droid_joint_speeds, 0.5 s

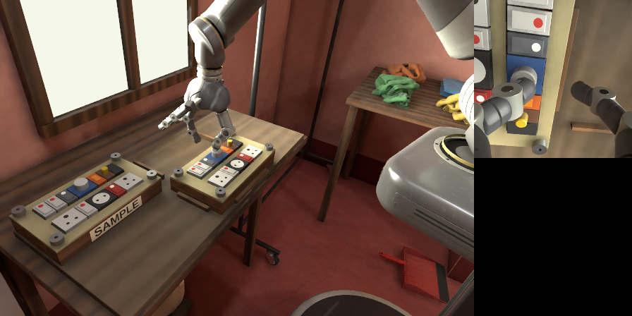R joints -33 40 -15 98 2 49 -24, 598 209 112, 3 1 -100, 93 37 3, 37, tips 0 -31 175, 30 125 157, 0 30 178, -30 120 161. Torso joints 768. Camera 4 662 566, 59 -57 -57, -66 -75 7

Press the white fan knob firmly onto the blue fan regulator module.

[0.02, 0.07, 0.02, -0.01, 0.04, -0.07, 0.01, 0.75, 0.000, -0.002, 0.001, 0.000, 0.000, 0.000, 0.000, 0.000, 0.000, 0.000, 0.001, -0.001, -0.002]
